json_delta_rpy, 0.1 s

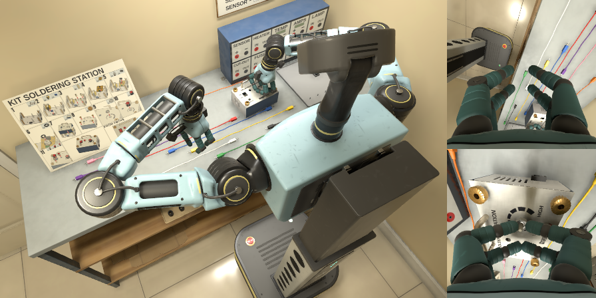R 520 -110 70, 10 19 -98, -98 -17 -14, 8, tips 19 -11 109, 19 13 108, -19 7 109, -19 -7 109. L 295 240 221, 0 0 -100, 94 34 0, 21, tips 18 18 131, 19 -19 131, -19 -19 131, -19 19 131. Base. Camera -211 353 963, 51 -20 -84, -43 -90 -5

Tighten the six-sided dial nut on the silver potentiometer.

{"right": {"position": {"x": 0.0, "y": 0.4, "z": 0.9}, "rotation": {"roll": 0.5, "pitch": 0.1, "yaw": -0.9}, "grip": 0.00, "middle": {"middle_x": 0.0, "middle_y": -1.0, "middle_z": 0.4}}}
